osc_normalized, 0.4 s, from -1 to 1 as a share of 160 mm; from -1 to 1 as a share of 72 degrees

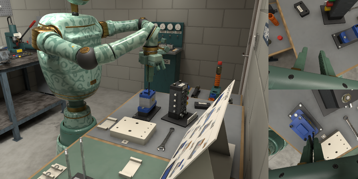R 557 -108 196, 0 0 -100, 88 -47 0, 5. L 516 173 176, 48 -32 -82, -54 -84 0, 30. Base. Camera 908 -999 506, -41 84 -35, 90 43 0

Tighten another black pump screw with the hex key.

[0.007, -0.002, -0.016, -0.002, 0.000, -0.247, 1.00, 0.000, 0.000, 0.000, 0.000, 0.000, 0.000, 0.46, 0.000, 0.000, 0.000]
